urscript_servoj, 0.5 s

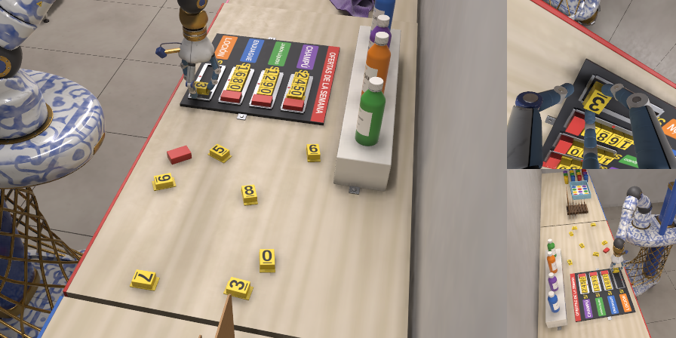R joints -43 43 8 102 -10 36 -31, 365 358 52, -1 -1 -100, 3 100 -1, 47, tips 0 -38 146, 25 11 149, -26 12 149. Torso joints 583. Base. Camera 791 -866 945, -16 71 -68, 98 22 0
servoj([-0.7544, 0.7496, 0.1452, 1.7809, -0.1667, 0.6307, -0.5425])
rq_move(171)
set_thumb([0.000, -0.038, 0.146])
set_index([0.025, 0.011, 0.149])
set_middle([-0.026, 0.012, 0.149])
set_torso([0.583])
set_base([0.000, 0.000, 0.0000])

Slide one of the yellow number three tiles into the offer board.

servoj([-0.7596, 0.7871, 0.1388, 1.7764, -0.1742, 0.5969, -0.5363])
rq_move(198)
set_index([0.013, 0.010, 0.146])
set_middle([-0.013, 0.010, 0.146])
set_base([0.000, 0.000, 0.0001])
